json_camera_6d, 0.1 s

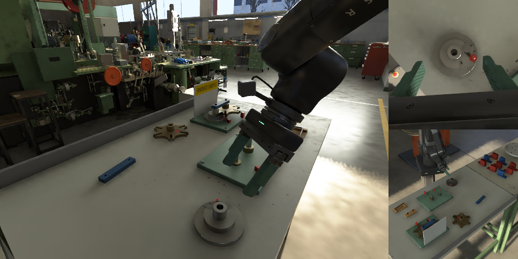R 87 87 389, -49 83 25, -25 -41 88, 84. Base. Camera 376, -1 -90 -43
{"arm": {"position": [0.087, 0.087, 0.389], "rotation": [-0.834, -0.369, -0.409, -0.247, -0.414, 0.876], "gripper": 0.084}, "base": [0.000, 0.000, 0.000]}

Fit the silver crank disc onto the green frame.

{"arm": {"position": [0.085, 0.090, 0.391], "rotation": [-0.834, -0.369, -0.409, -0.247, -0.414, 0.876], "gripper": 0.051}, "base": [0.000, 0.000, 0.000]}
